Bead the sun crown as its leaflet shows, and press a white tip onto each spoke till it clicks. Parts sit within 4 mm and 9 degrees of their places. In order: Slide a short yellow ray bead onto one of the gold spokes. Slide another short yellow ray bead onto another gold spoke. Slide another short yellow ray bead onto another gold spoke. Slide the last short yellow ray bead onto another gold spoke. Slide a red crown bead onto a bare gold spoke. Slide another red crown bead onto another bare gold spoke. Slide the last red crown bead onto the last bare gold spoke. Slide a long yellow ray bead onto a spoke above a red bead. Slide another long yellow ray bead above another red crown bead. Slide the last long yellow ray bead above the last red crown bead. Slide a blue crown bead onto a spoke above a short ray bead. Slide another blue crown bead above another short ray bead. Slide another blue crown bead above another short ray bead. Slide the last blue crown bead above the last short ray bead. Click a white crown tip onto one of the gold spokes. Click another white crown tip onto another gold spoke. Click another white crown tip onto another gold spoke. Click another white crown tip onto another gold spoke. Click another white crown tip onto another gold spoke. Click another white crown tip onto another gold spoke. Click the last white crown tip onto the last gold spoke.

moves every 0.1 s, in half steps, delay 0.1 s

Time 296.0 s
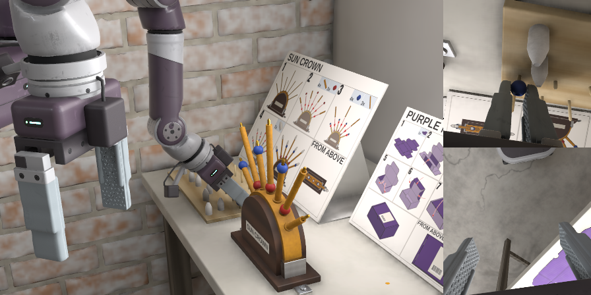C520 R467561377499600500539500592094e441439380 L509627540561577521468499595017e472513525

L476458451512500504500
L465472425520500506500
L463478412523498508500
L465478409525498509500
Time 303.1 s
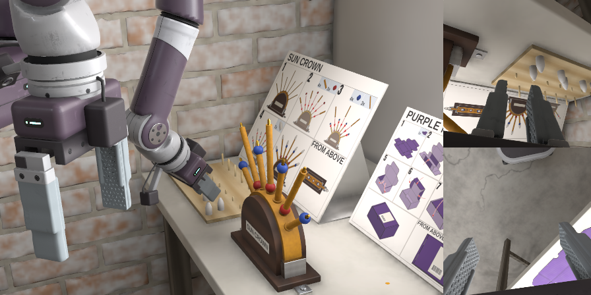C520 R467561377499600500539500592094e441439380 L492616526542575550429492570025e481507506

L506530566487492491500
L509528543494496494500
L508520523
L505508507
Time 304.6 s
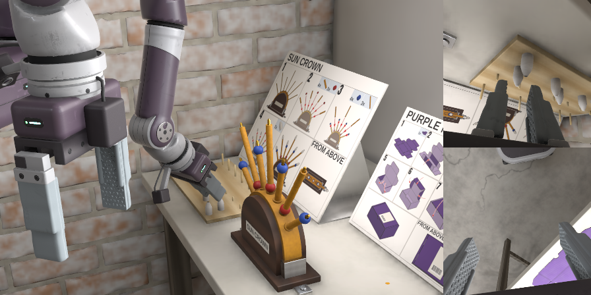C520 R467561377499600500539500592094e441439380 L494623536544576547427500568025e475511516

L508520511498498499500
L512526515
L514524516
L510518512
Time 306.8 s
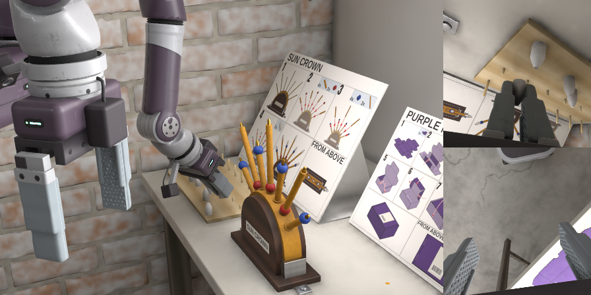C520 R467561377499600500539500592094e441439380 L500621540552578536431513571013e471509521

L513460489472516481500
L512460490472516481500
L511460488473518479500
L511458488471518478500
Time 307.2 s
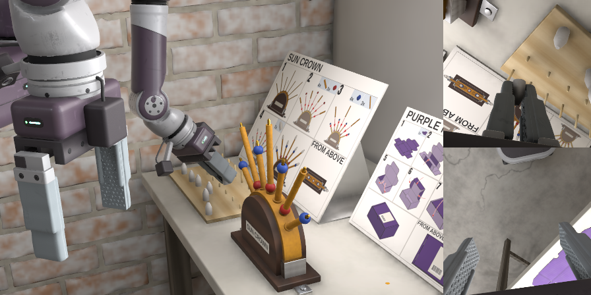C520 R467561377499600500539500592094e441439380 L502613538565575514443535574013e464502529

L508458489470516480500
L508458489472516481500
L508458489472516481500
L508458489470516480500
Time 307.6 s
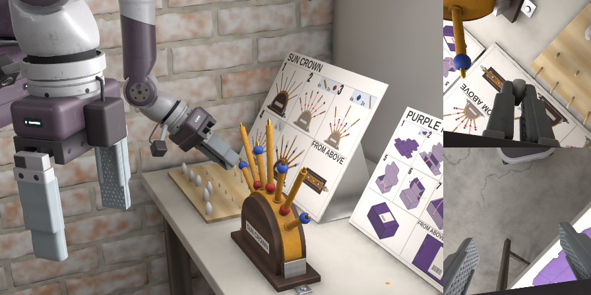C520 R467561377499600500539500592094e441439380 L504605536575566491458557570013e458499536

L508458489470516480500
L507460486472516481500
L509466480474516481500
L510476473477514483500
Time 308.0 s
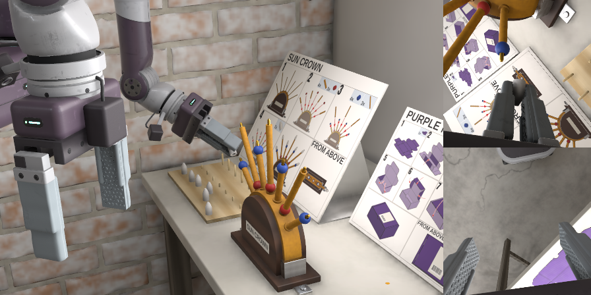C520 R467561377499600500539500592094e441439380 L506597533580552470474575560013e456500540

L510492473486508488500
L509506475494504494500
L506506485
hold
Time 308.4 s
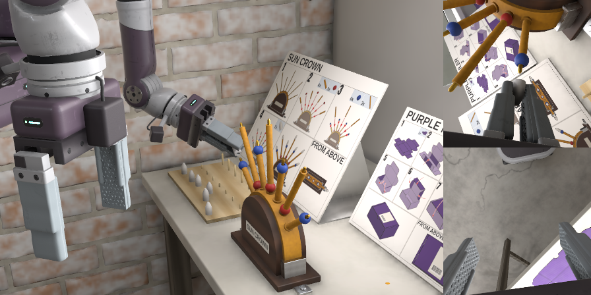C520 R467561377499600500539500592094e441439380 L508597528581545463480581556013e457503540

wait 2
L497500496
L500502491
L501504489
L501504489
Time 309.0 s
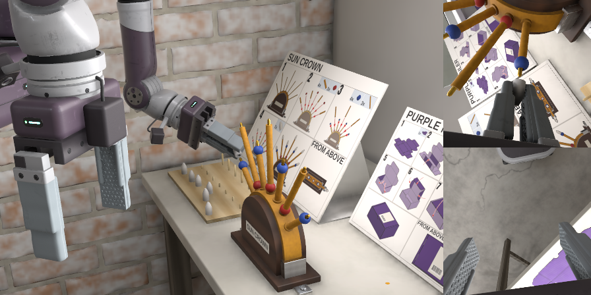C520 R467561377499600500539500592094e441439380 L509597527581545464480580556013e457504540

L501504489
L501504489
L501506489
L503506490
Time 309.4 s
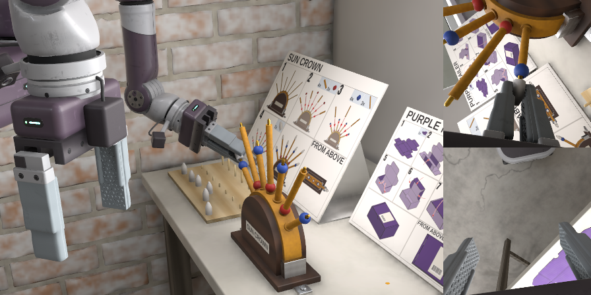C520 R467561377499600500539500592094e441439380 L509599525581545464480581556013e458505539

L502504492
L501504489
hold
L501506489
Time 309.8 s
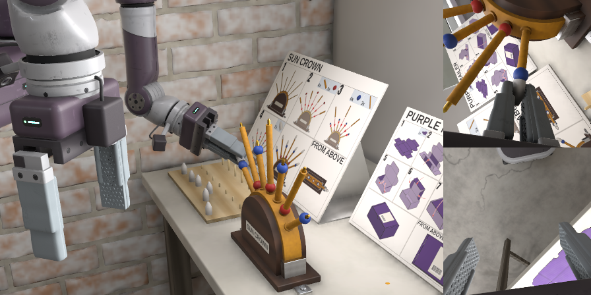C520 R467561377499600500539500592094e441439380 L509599525582545464481581556013e459506539

hold
hold
L500502496
L498498499499502502510
L498498499501502503508
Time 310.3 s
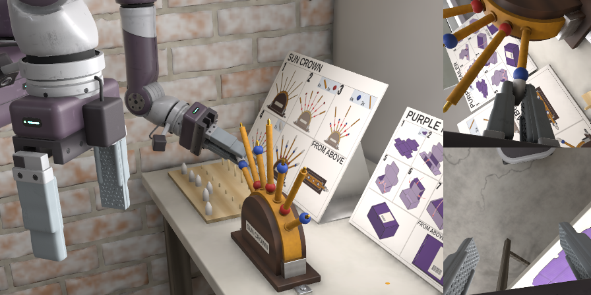C520 R467561377499600500539500592094e441439380 L509599525581545463481581556024e458506539

hold
L498498499500500500500
hold
hold
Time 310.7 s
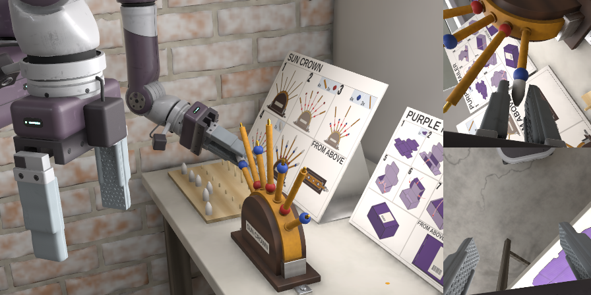C520 R467561377499600500539500592094e441439380 L509599525581545463480581556021e459506539

hold
hold
L486494497
L471492496
L448488495
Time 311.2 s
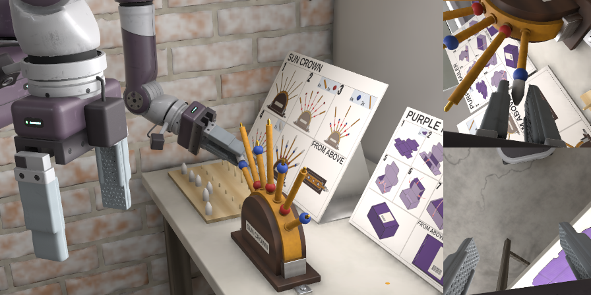C520 R467561377499600500539500592094e441439380 L506599525581545463480581556021e456505540

L433486494502500501500
L441496496511494506500
L458512498519490512500
L475522500525486518500
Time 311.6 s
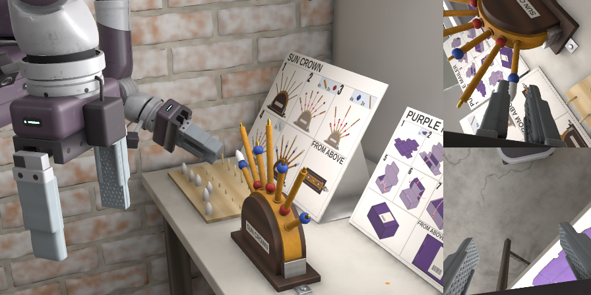C520 R467561377499600500539500592094e441439380 L494599524581551471474575561021e447501541

L486524501526484519500
L489526503528484519500
L489526503527484521503
L487524502525484520500
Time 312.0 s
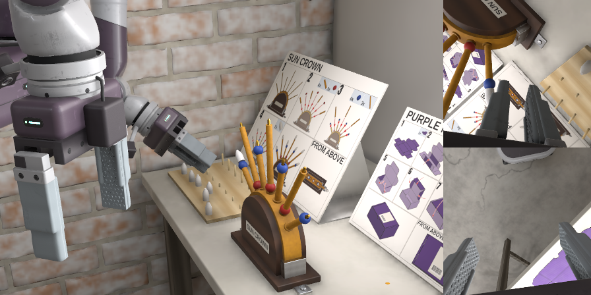C520 R467561377499600500539500592094e441439380 L492604525575566492457557570024e449498536

L485524503526484519500
L485524503528484519500
L486524504528484519500
L486524504528484519500
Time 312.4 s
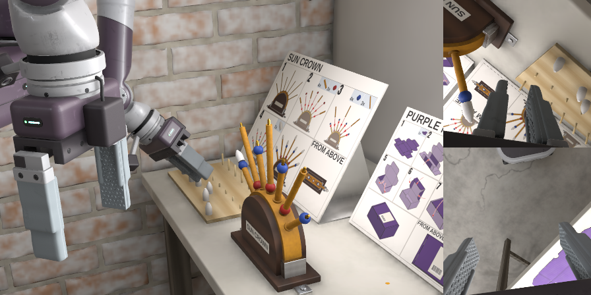C520 R467561377499600500539500592094e441439380 L489610526565575514443536573024e455500530

L484522505528484519500
L484520505528484519500
L486522506528484519500
L492530511526484519500
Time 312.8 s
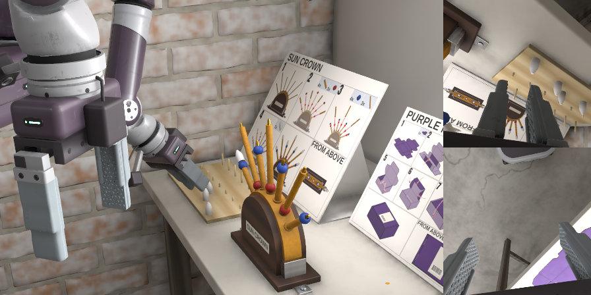C520 R467561377499600500539500592094e441439380 L486615528552578536431513571024e465504521

L500538518521486516500
L507534517513492509500
L509522514
L505510507
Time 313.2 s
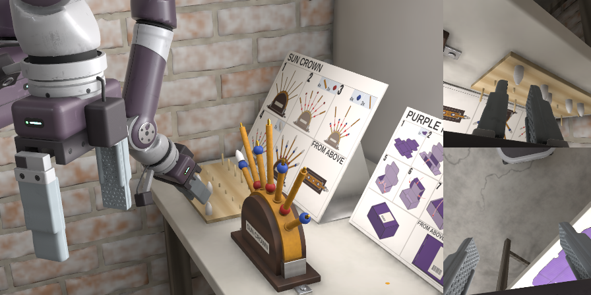C520 R467561377499600500539500592094e441439380 L488623531543577547426500567024e472512515

hold
hold
hold
L505510507
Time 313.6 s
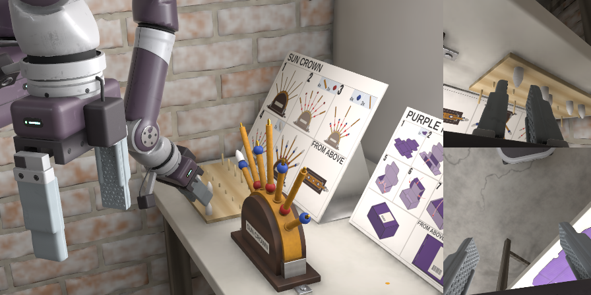C520 R467561377499600500539500592094e441439380 L488623531543577547426500567024e473512515

L512520515501498498500
L514524516
L514524516
L510520512
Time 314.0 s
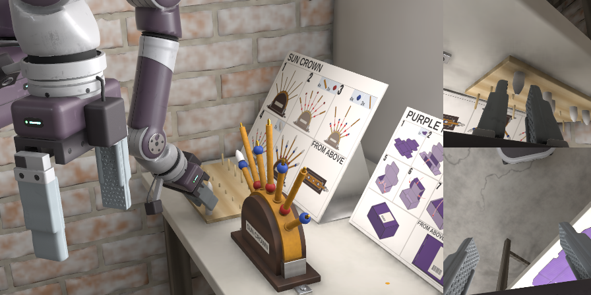C520 R467561377499600500539500592094e441439380 L491628535543576548425501567024e473517515

L507512508
L503506504
L501502503
L500500500
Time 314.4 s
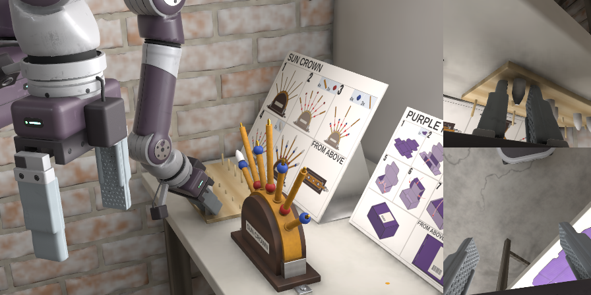C520 R467561377499600500539500592094e441439380 L492631537543576548425501567024e473519516

hold
L498498499
L498498499502500501483
hold
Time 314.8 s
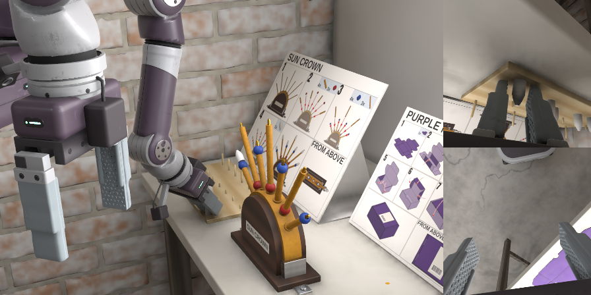C520 R467561377499600500539500592094e441439380 L493631537543576548425500567013e473519515

L498498499500500500500
hold
hold
hold
L498484499
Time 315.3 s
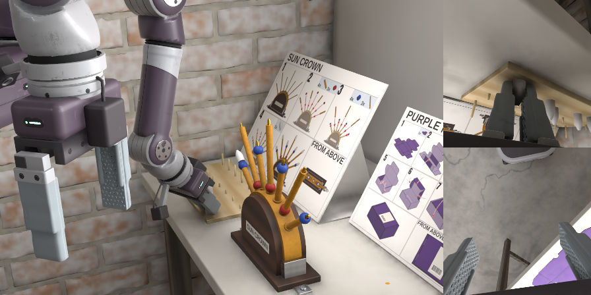C520 R467561377499600500539500592094e441439380 L493631537543576548425500567013e473519515

L499468497498502499500
L505448496492508494500
L511430492486514488500
L516418491481518485500
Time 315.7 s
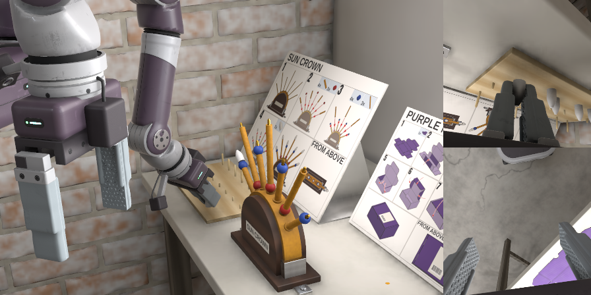C520 R467561377499600500539500592094e441439380 L493622536547577544428504569013e471508519

L520414488477522483500
L523412487474524481500
L525410486474524481500
L525410486474524481500
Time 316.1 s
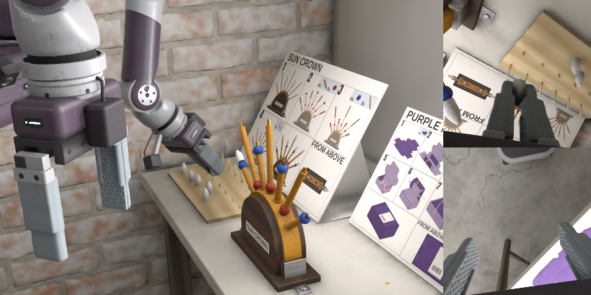C520 R467561377499600500539500592094e441439380 L498604533560576523441524577013e464489525

L526410485475524480500
L529412484475524480500
L532414483474524481500
L532424478475524482500
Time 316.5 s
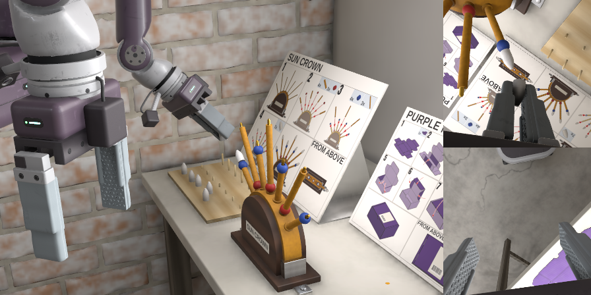C520 R467561377499600500539500592094e441439380 L504585530572570498458545579013e459475528

L529442475479520484500
L520474475486514488500
L512502477
L506506485
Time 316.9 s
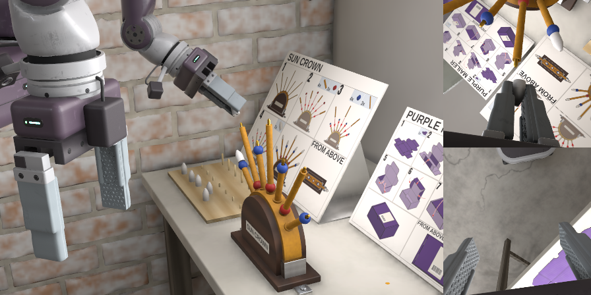C520 R467561377499600500539500592094e441439380 L509576525576562481472558577013e461473529

L501502494
hold
hold
hold
L500502496498502499500
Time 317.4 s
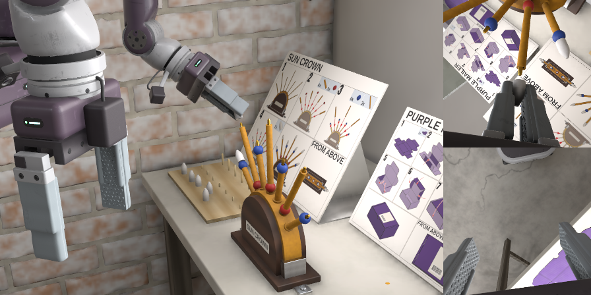C520 R467561377499600500539500592094e441439380 L510577524576562481473558577013e461474528

L501504494
L501506494500500500500
L502508492
L500508491
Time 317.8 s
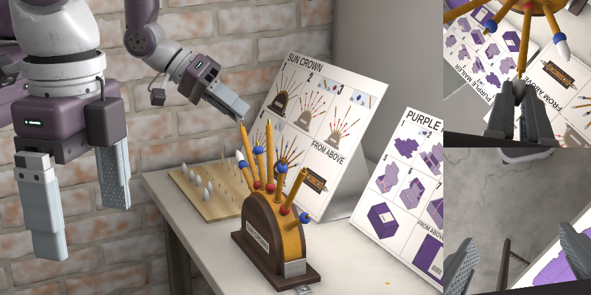C520 R467561377499600500539500592094e441439380 L510579523576561480473558577013e462476529

L499506493
L499506493
L502506492
L501506494
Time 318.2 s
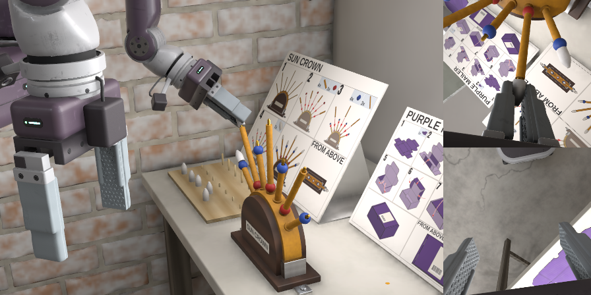C520 R467561377499600500539500592094e441439380 L511580522576561480473558577013e463477529

L501506494
L501506494
hold
hold
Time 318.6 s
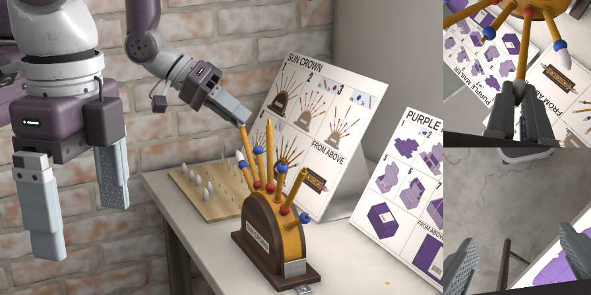C520 R467561377499600500539500592094e441439380 L511581522577561480474559577013e463478529

L499502497
L498498499499500502510
L497496501499500502508
hold
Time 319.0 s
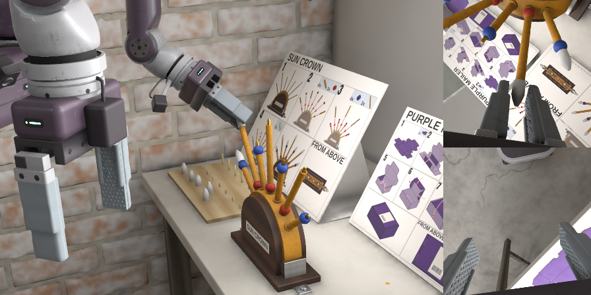C520 R467561377499600500539500592094e441439380 L511581522576561479473559576021e463477529

hold
hold
hold
L488496496
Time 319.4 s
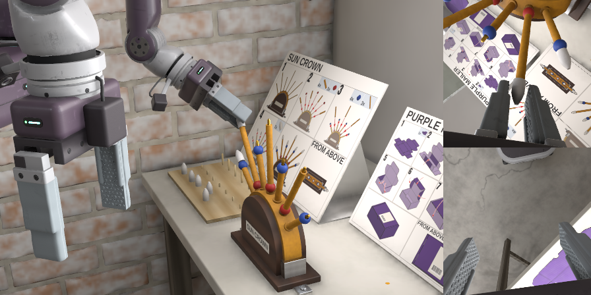C520 R467561377499600500539500592094e441439380 L510580522576562479473559576021e463477529

L473490495
L450484492
L434484492502498501500
L439504508508490506500
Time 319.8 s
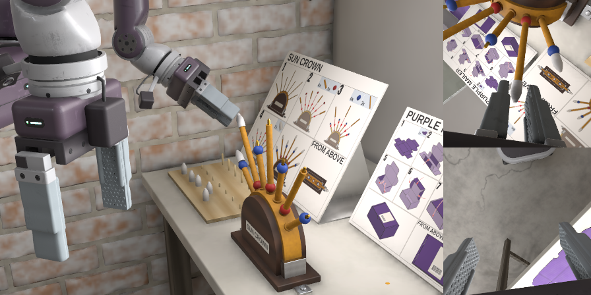C520 R467561377499600500539500592094e441439380 L501578521576562481472558577021e455474530

L455532526514482512500
L472550540518478517500
L483558545520476517503
Re502500501 L485558546520474517500e513534484
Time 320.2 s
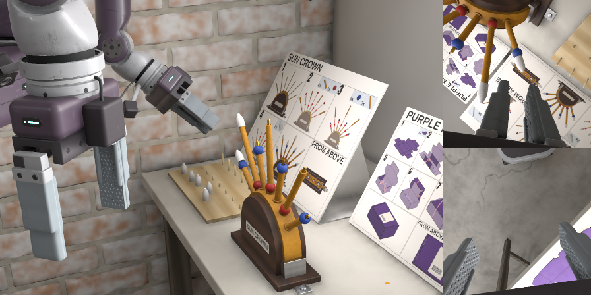C520 R467561377499600500539500592094e441439380 L494586528572569497458547578022e452477530

L483558545522472518500
L481556544522472518500
L480556546522472518500
L480556546521472520500
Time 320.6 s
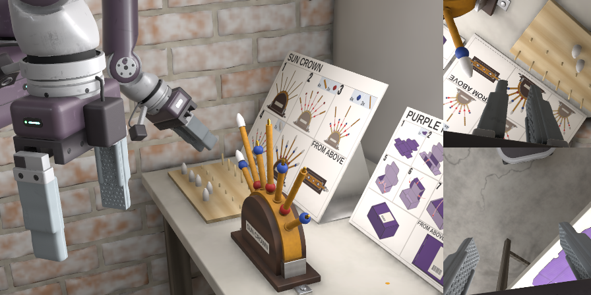C520 R467561377499600500539500592094e441439380 L491600539560576524437528572024e456488527

L480554546521474520500
L480554546522474518500
L483554545520472517500
L489558546518476517500
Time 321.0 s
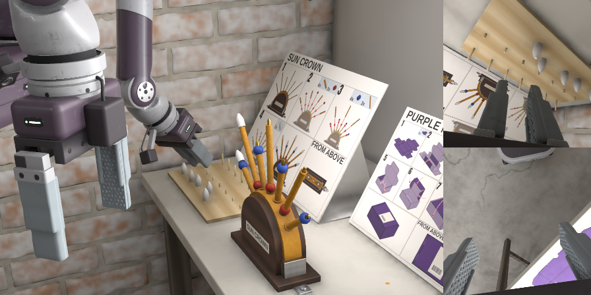C520 R467561377499600500539500592094e441439380 L488612550544578545421509561024e462499524

L494558545516482513500
L502546535510488507500
L505528521
L502510508
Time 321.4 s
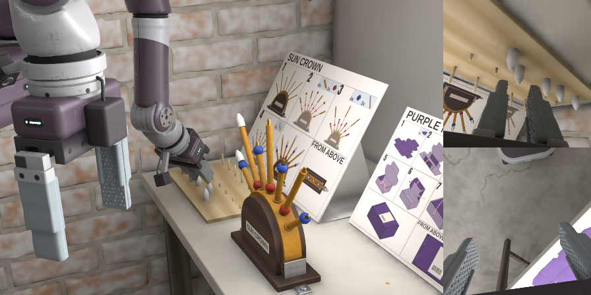C520 R467561377499600500539500592094e441439380 L488622557535577554416501554024e466510524

L499502502
L498498499
hold
L500500500
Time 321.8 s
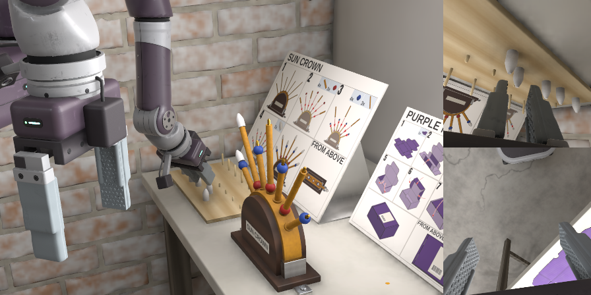C520 R467561377499600500539500592094e441439380 L488623558535577554416500554024e466510524

L505508507
L508518515502498501500
L509524518
L509524516
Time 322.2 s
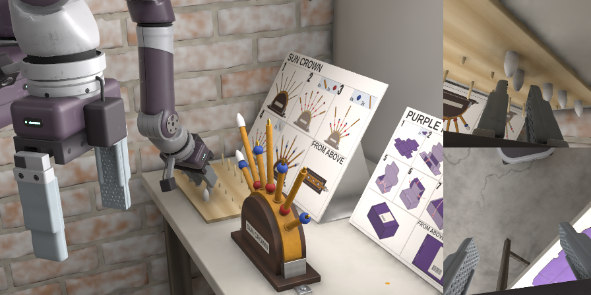C520 R467561377499600500539500592094e441439380 L490627561534576555415500553024e467514524

L509518514
L504512509
L502506505
L501502503
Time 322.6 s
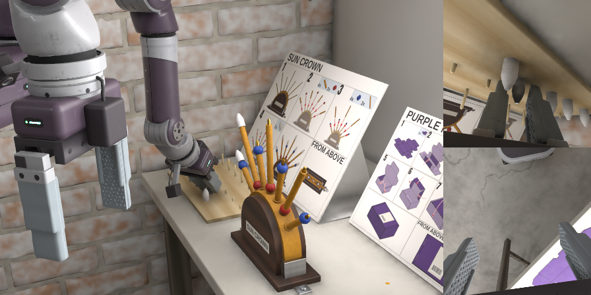C520 R467561377499600500539500592094e441439380 L492630563534576555415500553024e467518524

L500500500
hold
hold
L498498499500500500483
hold
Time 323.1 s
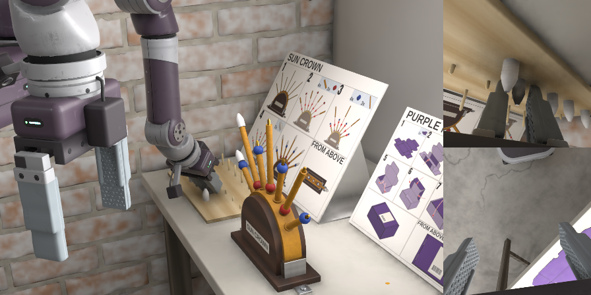C520 R467561377499600500539500592094e441439380 L492630563534576555415500553023e467518524

hold
hold
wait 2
L499486497
L499474493499502497500
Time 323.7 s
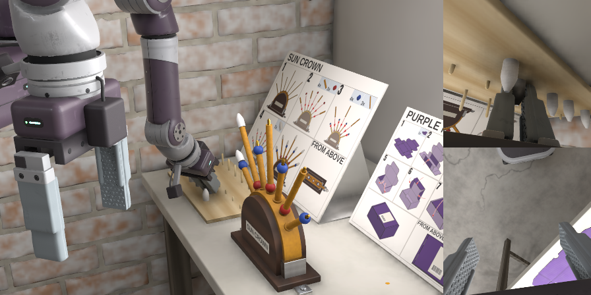C520 R467561377499600500539500592094e441439380 L492629563534576555415500553013e467517524

L501458478497508496500
L505446457496512495500
L509436439492518494500
L512434425491524491500
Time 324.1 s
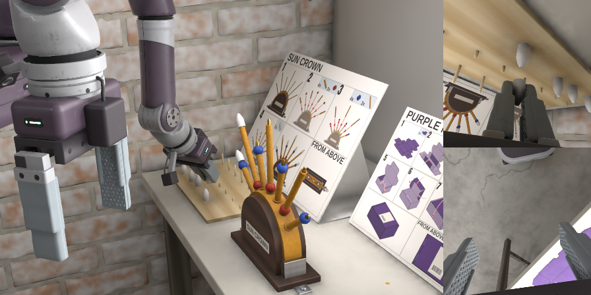C520 R467561377499600500539500592094e441439380 L493619555541577549420504560013e467506523

L515436420491526491500
L515436420489526490500
L514434419489526490500
L516434418489526490500
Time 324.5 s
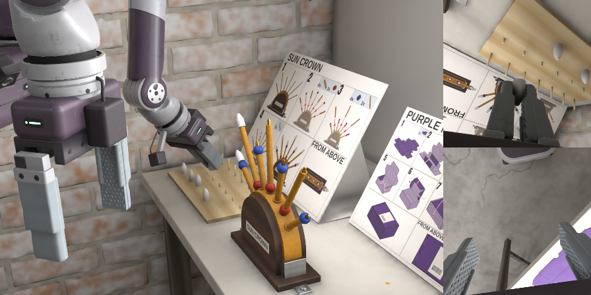C520 R467561377499600500539500592094e441439380 L496605537553577535433513573013e466492520

L518434419489528490500
L518432419489528490500
L521432418489526490500
L526432421489526490500
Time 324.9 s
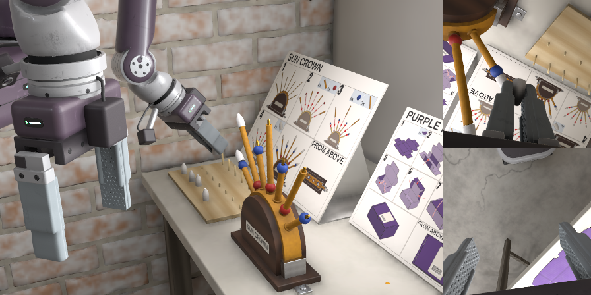C520 R467561377499600500539500592094e441439380 L499592522562576521447520582013e466482516

L532434422491528491500
L540440428491526491500
L556462450490520493500
L566482474494514494500
